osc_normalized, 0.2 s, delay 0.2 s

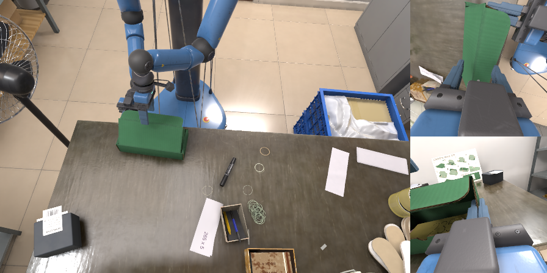R 497 -197 84, 100 -9 1, -9 -100 -2, 6. L 493 -84 177, 24 -2 -97, -97 7 -24, 66. Base. Camera 996 129 973, -47 1 -88, -6 100 5

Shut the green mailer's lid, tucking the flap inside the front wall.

[0.000, 0.000, 0.000, 0.000, 0.000, 0.000, 1.00, 0.020, 0.007, -0.078, 0.001, 0.010, 0.000, -0.40, 0.000, 0.000, 0.000]
